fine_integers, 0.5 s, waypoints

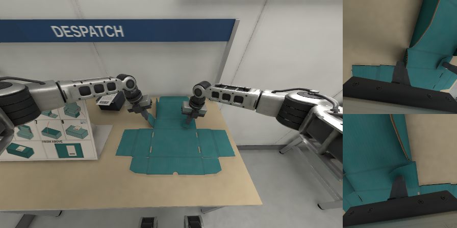R 518 -103 841, 1 18 -98, -4 -98 -18, 0. L 523 113 877, -1 -25 -97, -3 -97 25, 0. Base. Head -1 46. Camera 118 -3 1313, 70 -2 -72, -3 -100 0
51822,-10284,84087,-29623,558,-120,0,52335,11286,87669,28852,-415,-69,0,0,0,0,-254,7989

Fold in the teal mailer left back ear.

51740,-10248,82814,-29638,549,-72,0,52233,4675,85269,29646,-424,-34,0,0,0,0,-257,7987
